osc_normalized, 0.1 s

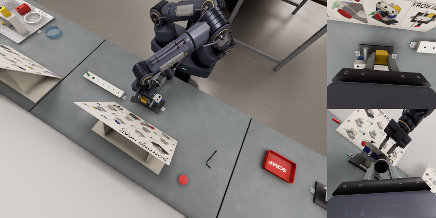R 424 -7 932, 100 1 0, 1 -71 70, 36. L 551 -6 940, 0 -1 -100, 0 -100 1, 33. Base. Camera 838 204 1648, -37 -13 -92, -50 86 9

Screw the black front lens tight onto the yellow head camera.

[-0.003, 0.001, 0.000, 0.295, -0.003, 0.001, 1.00, 0.000, 0.000, 0.000, 0.000, 0.000, 0.000, 1.00, 0.000, 0.000, 0.000]
